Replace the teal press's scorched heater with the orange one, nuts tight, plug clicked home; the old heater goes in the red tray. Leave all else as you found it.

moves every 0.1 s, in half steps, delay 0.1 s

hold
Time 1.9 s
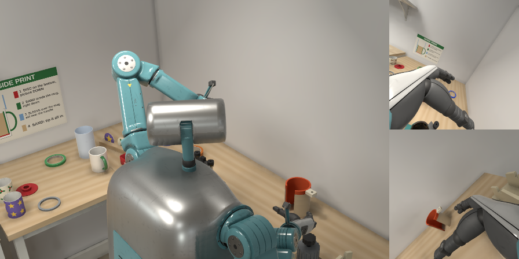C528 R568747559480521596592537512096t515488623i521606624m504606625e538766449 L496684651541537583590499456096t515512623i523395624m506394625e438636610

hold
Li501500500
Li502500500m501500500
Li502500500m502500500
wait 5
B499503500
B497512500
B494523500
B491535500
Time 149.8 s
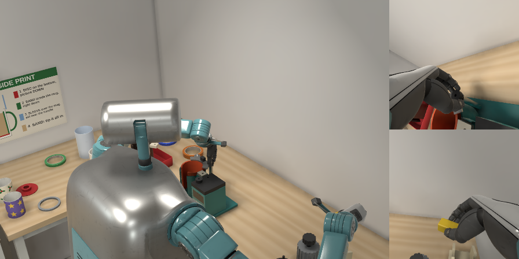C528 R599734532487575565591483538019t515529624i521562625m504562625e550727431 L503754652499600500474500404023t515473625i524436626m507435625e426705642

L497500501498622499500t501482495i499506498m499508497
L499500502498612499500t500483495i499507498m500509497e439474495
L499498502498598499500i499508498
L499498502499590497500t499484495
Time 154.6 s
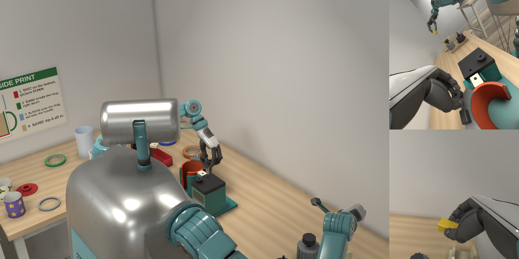C528 R599734532488575565591483538019t515529624i521562625m504562625e550727431 L503754653500600501435499576020t516471625i524436625m506436625e424703642

L503498499497552501500
Lt498483495
hold
hold
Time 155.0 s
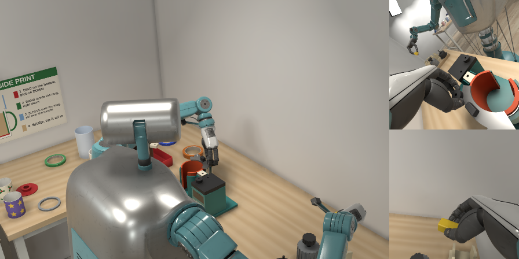C528 R599734532488575565591483538019t515529624i521562625m504562625e550727431 L503754653500600500464500593020t516471625i524436625m506436625e438704640

Lt499487496i499506498m500506498
L503500499500490500500t500496499i500502499m500502499
L502502501502448501500t500501500i500499500m500499500
L502502501502406501500t500501500i500498500e397498511
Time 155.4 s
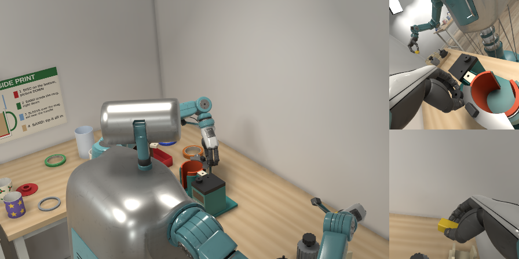C528 R599734532488575565591483538019t515529624i521562625m504562625e550727431 L503754652500600501458499591021t516472625i525436625m506436625e437704640

L498500499500388500500t500501500i500498500m500497500
L498500499499388497500t500502500i499498500m500497500
L501500498499396497500t501505500i499496500m500495500
L501500498499406497500t500503500m500497500e445480496
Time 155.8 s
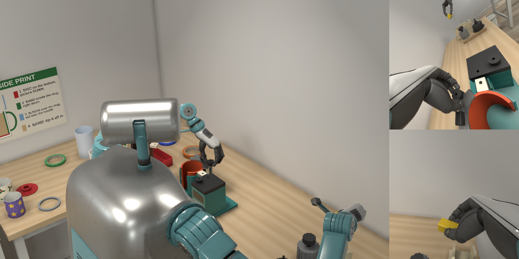C528 R599734532488575565591483538019t515529624i521562625m504562625e550727431 L503754653499600501406498535027t515474625i524433625m506432625e417703642

L501500498499412497500i500498500
L498498499501414498500
L500500500500414500500
L502500501501412498500e511520500
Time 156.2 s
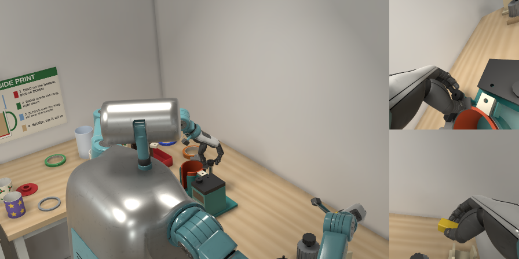C528 R599734532488575565591483538019t515529624i521562625m504562625e550727431 L503754652499600501404499474032t515477625i524430625m506430625e408700641

L502500501501400498500
L501500503501390498500t500496500i500502500m500503500
L501498503501422498500t500493500i500505500m500505500
L500500500501466498500t500493500i500505500m500505500
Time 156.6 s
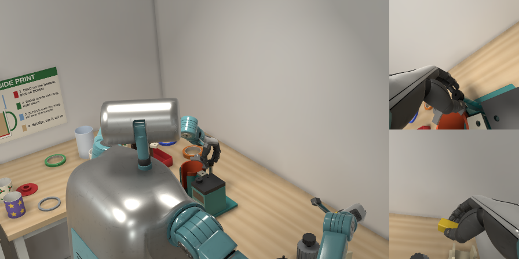C528 R599734532488575565591483538019t515529624i521562625m504562625e550727431 L503754652500600500443500418028t515475625i524431625m506432625e414704641

L499500502t500499500i500505500m500505500
L499500502499504502500i500505500m500501500
L502500501499542502500t500494499i500501500m500502499
L500502500499586502500t500485496i499504499m500505498
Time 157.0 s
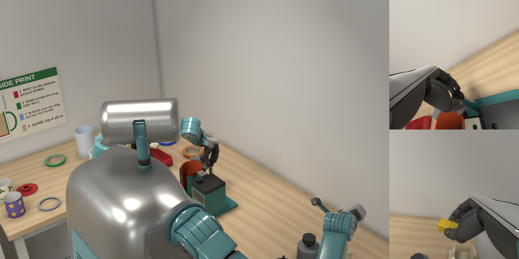C528 R599734532488575565591483538019t515529624i521562625m504562625e550727431 L503754652499600500446500416023t516473625i524436626m506435626e417704642

L497500501500602500500t501478493i498507497m500509496
L497500501500598500500t501476492i498509497m499511496
L501500503500592500500
L500498504498590499500t499478493i499510497
